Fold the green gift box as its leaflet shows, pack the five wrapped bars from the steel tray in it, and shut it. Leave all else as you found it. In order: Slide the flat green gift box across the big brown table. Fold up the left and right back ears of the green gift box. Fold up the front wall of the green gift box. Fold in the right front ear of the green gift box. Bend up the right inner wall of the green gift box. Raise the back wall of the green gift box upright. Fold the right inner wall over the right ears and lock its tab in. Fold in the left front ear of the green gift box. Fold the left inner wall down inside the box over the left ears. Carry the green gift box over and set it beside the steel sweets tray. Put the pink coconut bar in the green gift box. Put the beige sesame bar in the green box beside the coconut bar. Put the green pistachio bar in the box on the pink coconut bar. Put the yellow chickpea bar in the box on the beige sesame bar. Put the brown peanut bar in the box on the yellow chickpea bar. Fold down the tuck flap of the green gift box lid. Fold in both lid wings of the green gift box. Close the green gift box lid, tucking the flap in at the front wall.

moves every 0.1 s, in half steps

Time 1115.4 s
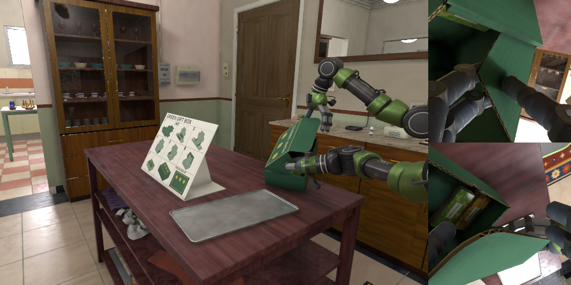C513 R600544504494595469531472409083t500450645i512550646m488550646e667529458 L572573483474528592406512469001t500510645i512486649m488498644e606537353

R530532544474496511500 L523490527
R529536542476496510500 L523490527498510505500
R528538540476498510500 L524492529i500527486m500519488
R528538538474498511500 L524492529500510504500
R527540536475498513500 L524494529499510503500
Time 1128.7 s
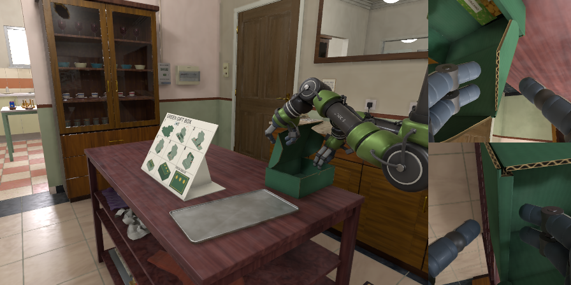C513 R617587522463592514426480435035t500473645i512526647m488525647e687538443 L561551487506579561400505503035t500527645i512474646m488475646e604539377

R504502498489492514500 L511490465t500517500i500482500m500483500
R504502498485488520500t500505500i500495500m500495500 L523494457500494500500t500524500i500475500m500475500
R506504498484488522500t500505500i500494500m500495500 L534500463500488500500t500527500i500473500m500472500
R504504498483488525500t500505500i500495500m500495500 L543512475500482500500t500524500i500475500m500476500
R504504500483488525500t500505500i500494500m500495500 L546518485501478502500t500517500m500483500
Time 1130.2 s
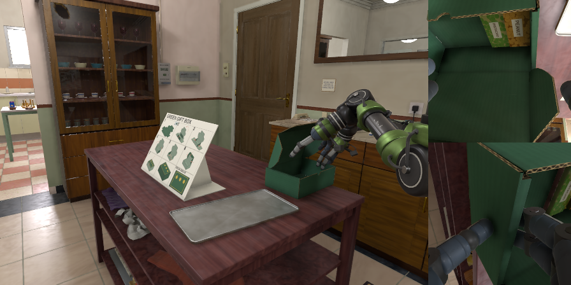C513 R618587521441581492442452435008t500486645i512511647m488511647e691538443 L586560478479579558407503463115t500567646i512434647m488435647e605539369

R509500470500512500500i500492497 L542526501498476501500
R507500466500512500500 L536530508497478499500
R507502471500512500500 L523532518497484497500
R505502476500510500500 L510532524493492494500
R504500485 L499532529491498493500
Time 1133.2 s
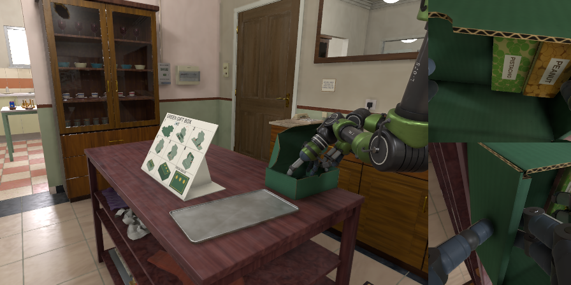C513 R619587514441581498435452441008t500486645i512511647m488511646e695539437 L584589495481591538413503451115t500567646i512434647m488435647e606537396

L496524500
L497514499497500499500
L499508498
hold
hold
L501504497
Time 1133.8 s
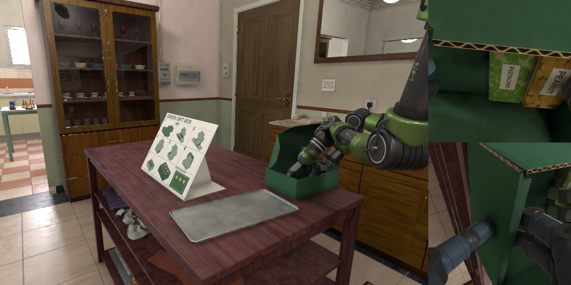C513 R619587514441581498435452441008t500486645i512511647m488511646e695539437 L584592496483592536413503451115t500567646i512434647m488435647e606536398

L501506497
L504506498
L507506501
L511504504
L516504506t500498500
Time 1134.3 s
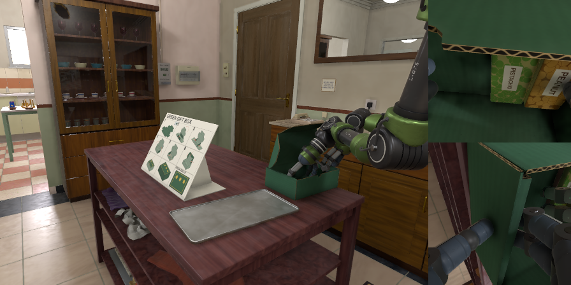C513 R619587514441581498435452441008t500486645i512511647m488511646e695539437 L585592496482591536413502451117t500569645i512434647m488435647e606536398

L519504509
L522504510t500497501
L520504511t500497501
L517504508
L511504504t500496501
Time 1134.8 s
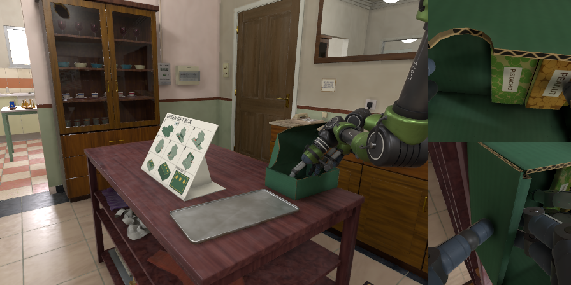C513 R619587514441581498435452441008t500486645i512511647m488511646e695539437 L588592498482591536413502451117t500568645i512434647m488435647e607536401

L507502501
hold
Lt500496502
hold
hold
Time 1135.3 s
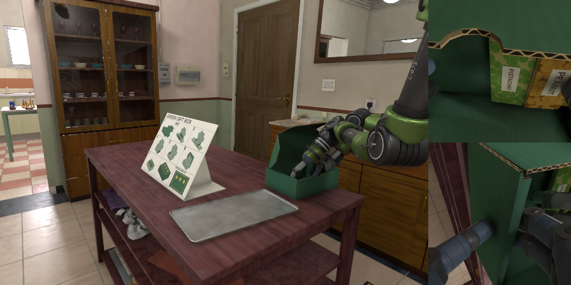C513 R619587514441581498435452441008t500486645i512511647m488511646e695539437 L589592499482592536413502451115t500567646i512434647m488435647e608535401

L499496498498500496500t500496501
L497488497
L486486493498500496500
L476490489t500501500
L469500485t500503499
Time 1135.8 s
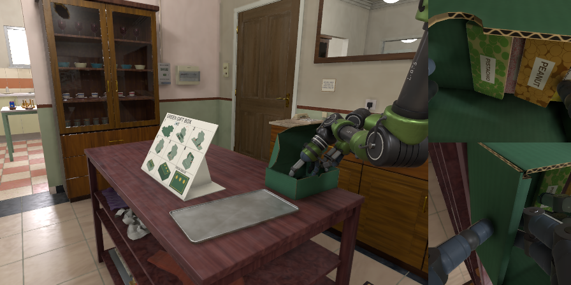C513 R619587514441581498435452441008t500486645i512511647m488511646e695539437 L586590498484592535413503451112t500564647i512434647m488435647e607536401

L470508487
L480518489
L489526494
L497526497
L500522500
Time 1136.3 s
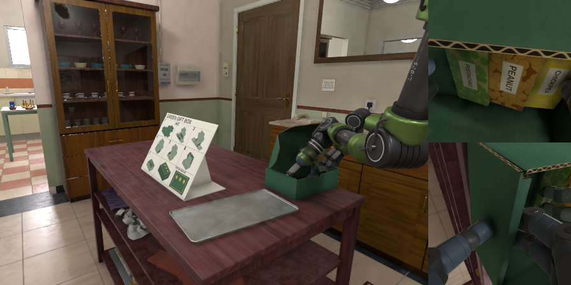C513 R619587514441581498435452441008t500486645i512511647m488511646e695539437 L583594496484592535413503451115t500566646i512434647m488435647e606536399

L502514499
hold
L504506500
L510506502
L516506506
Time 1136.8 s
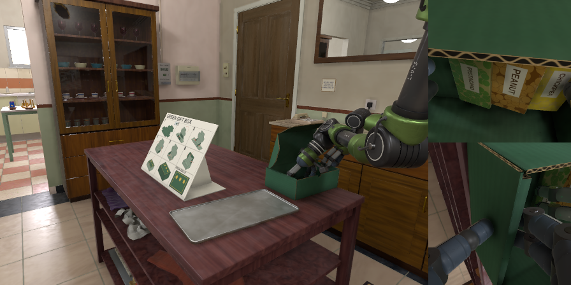C513 R619588514441581498435452441008t500486645i512511647m488511646e695539437 L584595497483592535413502451118t500569645i512434647m488435647e606536400

L521504508t500497501
L524504511
L524504511t500495502
L519504509
Lt500494502
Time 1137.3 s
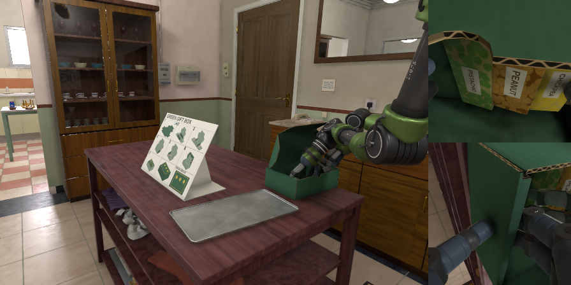C513 R619587514441581498435452441008t500486645i512511647m488511646e695539437 L588595499482592535413502451117t500569645i512434647m488435647e607535403

hold
R499500498 Lt500494502
hold
Lt500493501
L502500499500500496500t500501502i500494500m500493500
L504490500499502494500t500502502
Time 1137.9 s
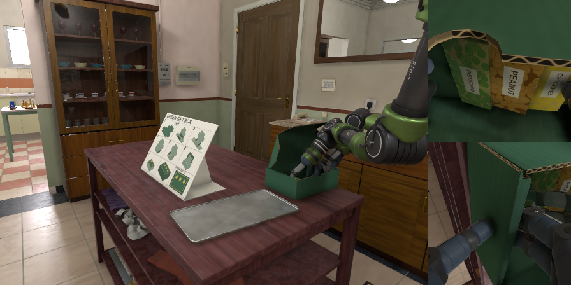C513 R619587514441581498435452441008t500486645i512511647m488511646e695539437 L589594500483592534413502451120t500568646i512431647m488431647e607535403

L501484497500502491500t500504501i500495500
L490484491t500503500
L480492485501500497500t500503499
L475502483t500502499
L480514485
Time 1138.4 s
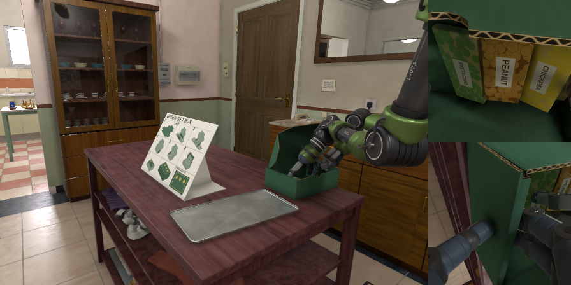C513 R619587514441581498435452441008t500486645i512511647m488511646e695539437 L586592498486593534413505452126t500573646i512428647m488427647e606535401

L487524490t500501499
L493528494
L499524498
L499518498
hold
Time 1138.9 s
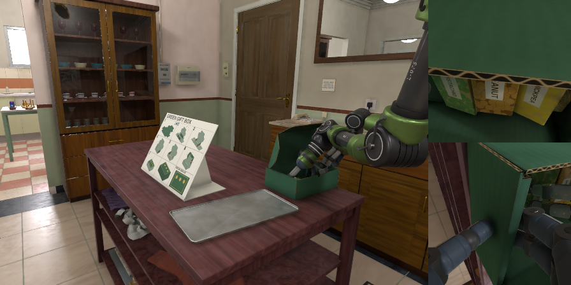C513 R619587514441581498435452441008t500486645i512511647m488511646e695539437 L584597497486593534413505452126t500574645i512428647m488427647e606536400

L502506499
L508506503
L513504505
L517504508t500498501
L518502507
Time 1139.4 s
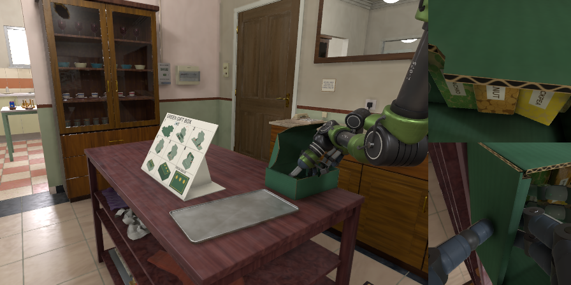C513 R619587514441581498435452441008t500486645i512511647m488511646e695539437 L586597498485593534413504451126t500576644i512428647m488427647e606535402

L518502507t500496502
L516502506
Lt500495502
hold
Lt500495502
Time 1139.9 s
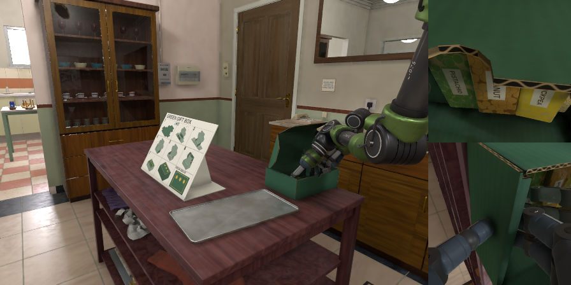C513 R619587514441581498435452441008t500486645i512511647m488511646e695539437 L588597499485593534413504451126t500575645i512428647m488427647e607535403

Lt500495502
hold
Rt500506498i500493497m500495498 L501500497t500493501i500504500m500503500
Rt500502499i500498499m500498499 L504480494t500487500i500512500m500511500
Rt500499500i500501500m500501500 L506458489m500511500
Rt500498500i500502500m500502500 L505438482504500500500t500504499i500511499m500510499
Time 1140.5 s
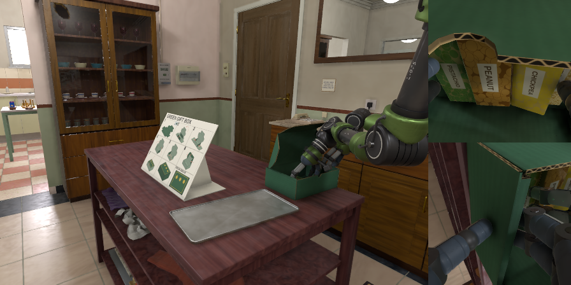C513 R619587514441581498436452441010t500485645i512512647m488512647e695539437 L589594499486593534413504452109t500563646i512438647m488437647e607535402

Rt500497500i500503500m500503500 L504430474506500504500t500509500i500511500m500510500
Rt500496500i500504500m500504500 L503428466510500509500i500511500m500510500
Rt500487500i500513500m500513500 L501430458516498511500t500503500i500512500m500511500
Ri500514500m500514500 L500432450519498514500i500512500m500511500
R502498499 L500434445519498514500i500512500m500511500
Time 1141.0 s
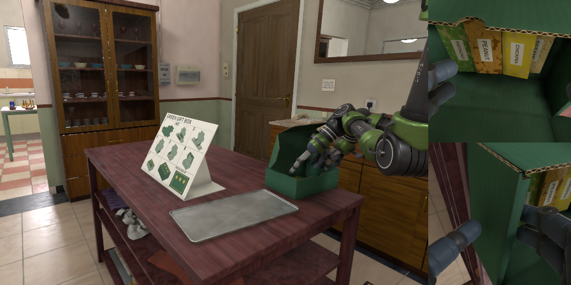C513 R619587514441581498436452441035t500473645i512524647m488524647e695539437 L589577491479588543413504451101t500573646i512456647m488453647e607538391

R505480502 L501436443519500514500i500512500m500511500
R512456503 L499438442518500512500i500512500m500512500
R518440501504498500500 L491442443517502510500i500511500m500512500
R523434492511494500500 L480444450517506508500i500505500m500511500
R528436479521488498500 L465452465513516505500i500504500m500505500
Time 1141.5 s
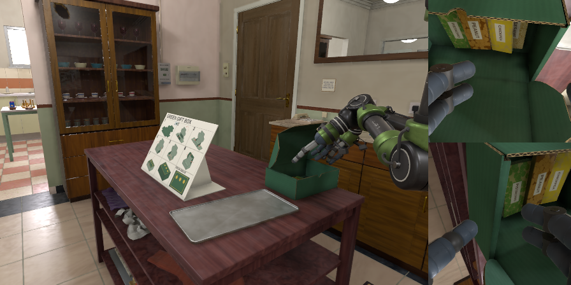C513 R622577514441581500437454438040t500471645i512528647m488528647e696539436 L587564480474580555411503454086t500573646i512470647m488469647e605540375

R530436468530482498500 L450460480509524505500t500498501i500501500m500501500
R528438468536480497500 L440466493506530504500t500494502i500504499m500502499
R524440479538478497500 L435470500505530502500t500493500i500501500
R513440501538478497500 L434472503505530502500t500490499i500501500m500502500
R504440520538476497500 L434472503505530502500t500492498
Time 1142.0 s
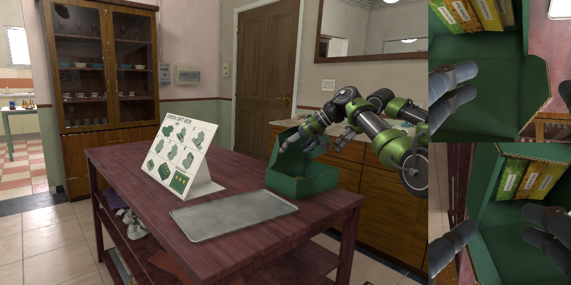C513 R627563510443581512447475419040t500471645i512528647m488528647e703539427 L574556479486577563403504474074t500563646i512472647m488471647e606539367

R498440536539476498500 L434472503505530502500t500490499
R497438543539478498500 L433472501505530502500t500489500
R494438546540478498500 L433472501505530502500t500488500
R495440544538480497500 L437472501505528502500t500488500
R496460532527486497500 L456480499505520502500t500488500
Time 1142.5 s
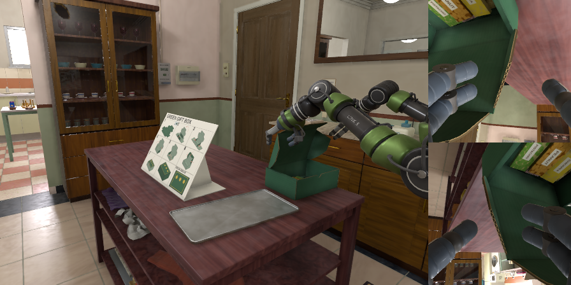C513 R626550520442577525461501408040t500471645i512528647m488528647e703539427 L560550480500575567400504496058t500547645i512472647m488472647e607539368

L478490499t500488500
R500494504 Lt500488500
Lt500488500
L502500499t500498500i500502500m500503500
Lt500496499i500505499m500505499
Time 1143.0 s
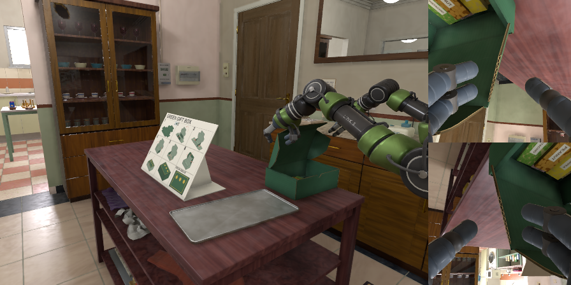C513 R626548522441576527463504407040t500471645i512528647m488528647e702539428 L559549480502574567400503499043t500533646i512473647m488473647e607539369

R497510497498502501500 L499506503497506503500t500499500i500501500m500501500
R488524497494506502500 L496516511494516507500t500494499i500502499m500502499
R480536500494506502500 L495524519493522509500t500497500i500497500m500497500
R476538504496506502500 L498532525
R475536507 L499536529
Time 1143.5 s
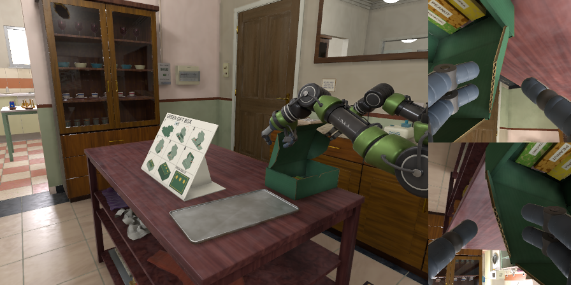C513 R622554522441576527460501408040t500471645i512528647m488528647e702540429 L558553484505576564400499509039t500529645i512473646m488473646e606540371

R475534509 L502538530
R481528506 L503532523
L504518514
hold
L502502499
hold
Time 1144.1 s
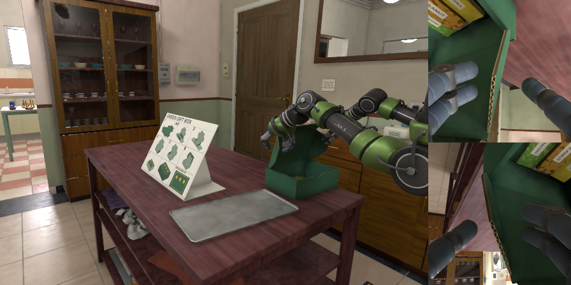C513 R619558523441576527459501409040t500471645i512528647m488528647e700540430 L558558487505576565400499509040t500529645i512472646m488472646e605540373

hold
Rt500505500i500494499m500495500 Lt500496500i500504500m500504500
hold
Ri500494500m500495500 Lt500496500m500504500
Rt500505500i500495500m500495500 Lt500496500i500504500m500504500
Rt500505500i500495500m500495500 Lt500496500i500504500m500504500
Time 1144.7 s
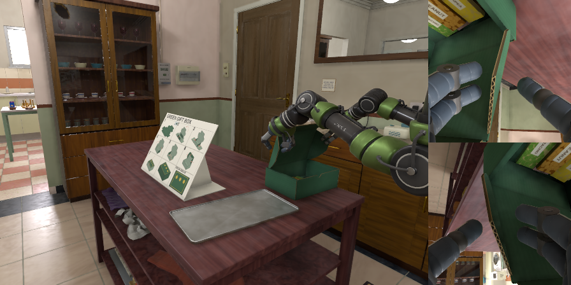C513 R619558523441576527459501409029t500476645i512522647m488523647e700540430 L558558488505576564400499509031t500525645i512476646m488476646e605540373

Ri500495500m500495500 Lt500496500m500504500
Rt500505500i500495500m500495500 Lt500496500i500504500m500504500
Rt500505500i500495500m500495500 Lt500496500i500504500m500504500
Ri500495500m500495500 Lt500496500m500504500
Rt500505500i500495500m500495500 Lt500496500i500504500m500504500
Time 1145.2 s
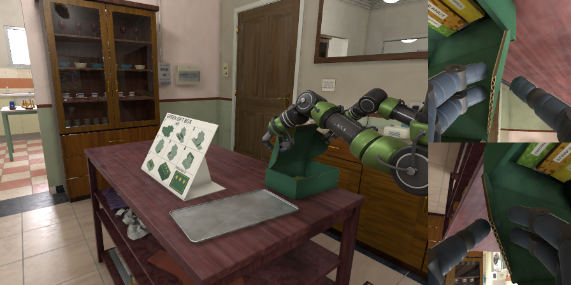C513 R619558523441576527459501409016t500483645i512516647m488516647e700540430 L558558487505576564400499509021t500519645i512481646m488482646e605540373

Rt500505500i500495500m500495500 Lt500496500m500504500
Rt500505500i500495500m500495500 Lt500496500i500504500m500504500
Rt500505500i500495500m500495500 Lt500496500i500504500m500504500
Rt500499500i500495500m500495500 Lt500496500m500504500
Ri500495500m500495500 Lt500496500i500504500m500504500
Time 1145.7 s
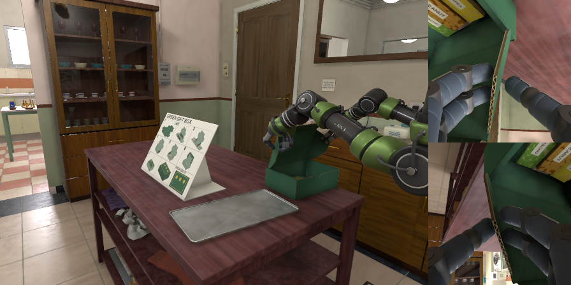C513 R619558523441576527459501409003t500488646i512508647m488509647e700540430 L558558488505576564400499509009t500513645i512487646m488488646e605540373

Rt500506498i500497498m500496498 Lt500496500i500504500m500505500
Rt500518492i500490495m500490495 Lt500496500m500505500
Rt500527485i500484490m500483490 Lt500496500i500504500m500505500
Rt500526484i500483490m500480489 Lt500501501i500504501m500499500
Rt500525486i500482490m500479489 Lt500501500m500499499
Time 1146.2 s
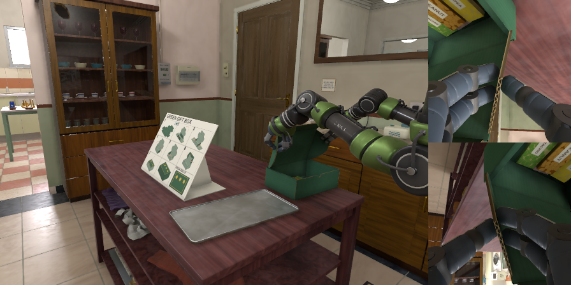C513 R619558523442577527459501409000t500492644i512504645m488507646e700540430 L558558488505576565400499509001t500509646i512491646m488491647e605540373

Rt500524486 Li500504500
Lt500488495i500506497m500510497
Lt500478489i500513493m500518493
Lt500472483i500519489m500523489
Lt500474484i500519489
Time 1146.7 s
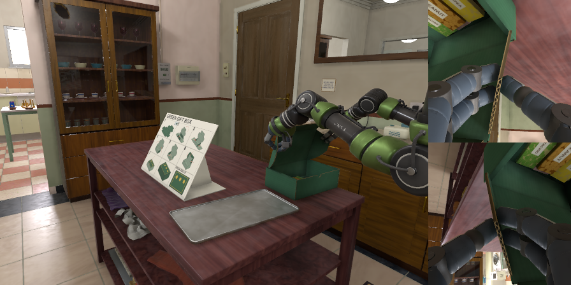C513 R619558523441577527459501409000t500492644i512504645m488507646e700540430 L558558488505576564400499509000t500507645i512494646m488492646e605540373

Li500520489
Lm500523488
hold
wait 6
R500502496499506503500 L504502498501494497500
R498502490494518507500 L510502498503482492500
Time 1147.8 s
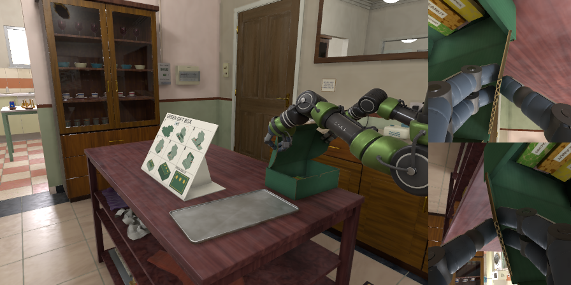C513 R619558523441576528458500409000t500492644i512504645m488507646e700540430 L558558488504576565400499508000t500507644i512494646m488492646e605540373

R495504483491530510500t500523487m500479488 L518504496505470487500
R491504480488536512500 L523504497505464482500t500476486
R489504479487536515500 L523504499507464482500
R486504478487536516500 L525504502507464482500
R484504479490536517500 L526504504508464483500
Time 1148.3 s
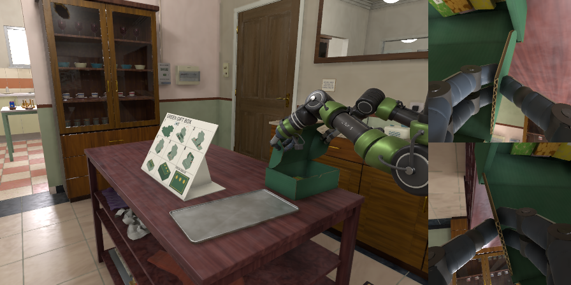C513 R617558519442573536437488423000t500492644i512504645m488507646e700540430 L563559488496573569402512482000t500507644i512493646m488493646e606540373

R484506479492536517500 L526504504511466484500
R485510476498532520500 L526510500517468488500
R492516471506528524500 L529516492525472493500
R499524468516520526500 L528524484531480502500
R508530468525510526500i500480489m500480489 L525530478535490511500
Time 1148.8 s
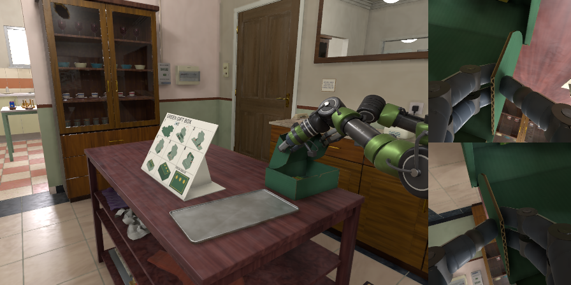C513 R615560515441564549425479438000t500492644i512505645m488506646e704539428 L567561487486564576409521465000t500507644i512493647m488493646e606539368

R515534469532502523500 L521534473534498518500
R518536470536496522500 L519538472534504522500
R517538473538494516500 L517538473533506525500
R516538478538490512500 L513538475529510527500
R516534482537488506500 L510536478524514529500
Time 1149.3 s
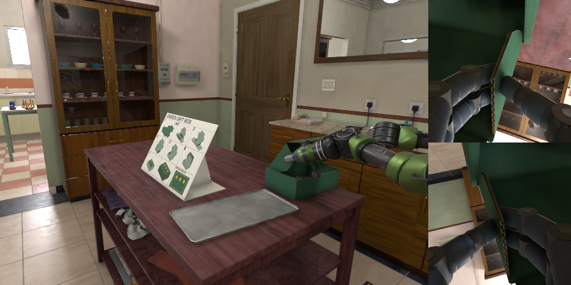C513 R619568510433539563428487431000t500492644i512505645m488506646e717537421 L570568482478539590405513471000t500507644i512493647m488493646e607537352

R514532487537484499500 L506532480516518532500i500522488
R510524489529484496500 L505524487508516529500
L503516492
Rt500522488i500478488
hold
